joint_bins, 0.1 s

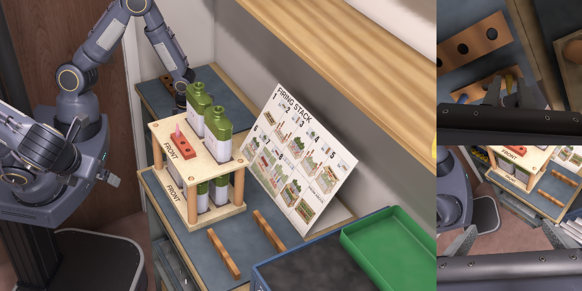R joints -9 -3 -33 81 13 100 -102, 350 -339 440, 10 54 -84, 98 -18 0, 110. L joints -2 37 -21 115 -17 25 9, 400 288 52, 1 0 -100, 16 -99 0, 26. Torso joints 567. Base. Camera 789 -1114 1300, -14 73 -67, 98 20 1

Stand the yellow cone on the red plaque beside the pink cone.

128 128 128 128 128 128 128 255 129 130 128 128 128 126 128 61 128 128 128 128
